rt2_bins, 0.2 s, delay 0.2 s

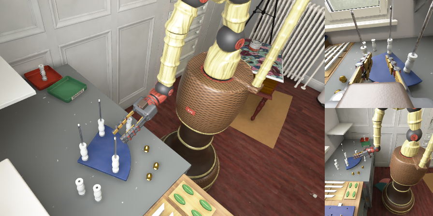R 616 -71 889, 93 5 -36, 3 -100 -5, 46. Base. Camera 994 368 1628, -59 -41 -70, -67 73 14

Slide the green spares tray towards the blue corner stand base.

0 113 94 131 136 147 101 167 128 128 128
